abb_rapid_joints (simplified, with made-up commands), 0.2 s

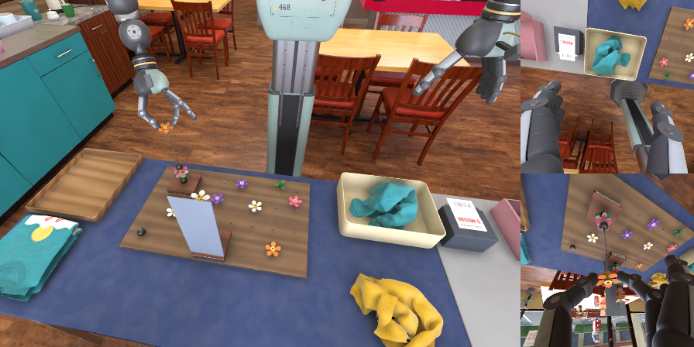R joints 101 92 -107 124 -58 -4 4, 467 -384 296, 40 23 -88, -45 89 3, 25, tips 0 -22 145, 23 87 141, 0 21 146, -23 87 141. L joints -24 137 23 114 -62 34 -127, 468 354 439, 0 0 -100, 0 -100 0, 126, tips 0 76 145, 23 -74 147, 0 -74 147, -23 -74 147. Torso joints 886. Base. Camera 1045 -38 718, -69 -7 -72, -10 99 0
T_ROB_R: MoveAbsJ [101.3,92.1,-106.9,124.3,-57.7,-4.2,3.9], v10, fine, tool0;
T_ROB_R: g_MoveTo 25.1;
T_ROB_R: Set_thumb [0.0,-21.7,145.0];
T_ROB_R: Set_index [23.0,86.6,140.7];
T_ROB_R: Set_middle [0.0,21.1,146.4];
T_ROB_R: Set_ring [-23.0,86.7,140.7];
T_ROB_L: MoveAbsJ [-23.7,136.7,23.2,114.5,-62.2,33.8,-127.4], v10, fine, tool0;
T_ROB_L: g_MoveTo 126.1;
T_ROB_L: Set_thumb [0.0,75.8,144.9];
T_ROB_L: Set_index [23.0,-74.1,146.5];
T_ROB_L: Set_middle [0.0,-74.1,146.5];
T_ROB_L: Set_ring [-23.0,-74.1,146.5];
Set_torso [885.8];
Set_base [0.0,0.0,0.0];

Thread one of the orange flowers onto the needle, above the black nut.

T_ROB_R: MoveAbsJ [99.5,91.8,-108.1,123.1,-55.0,-4.0,0.7], v80, fine, tool0;
T_ROB_R: g_MoveTo 10.3;
T_ROB_R: Set_thumb [0.0,-17.4,143.8];
T_ROB_R: Set_index [23.0,87.1,140.6];
T_ROB_R: Set_middle [0.0,14.4,144.5];
T_ROB_R: Set_ring [-23.0,86.9,140.7];
Set_base [0.0,0.1,0.0];
